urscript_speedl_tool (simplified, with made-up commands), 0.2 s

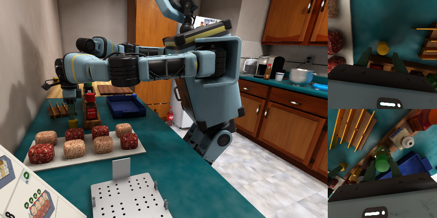R -407 229 1000, -1 100 1, 10 -1 100, 36. L -388 314 761, 0 100 1, -40 -1 92, 58. Base. Camera 378, 2 32 95, 100 -7 0

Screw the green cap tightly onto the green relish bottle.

right: speedl(in_tool([-0.001, 0.002, 0.003, 0.04, -0.01, 2.05]), a=5)
right: rq_move(185)
left: speedl(in_tool([0.000, 0.000, 0.000, 0.00, 0.00, 0.00]), a=5)
left: rq_move(120)
set_base([0.000, 0.000, 0.00])
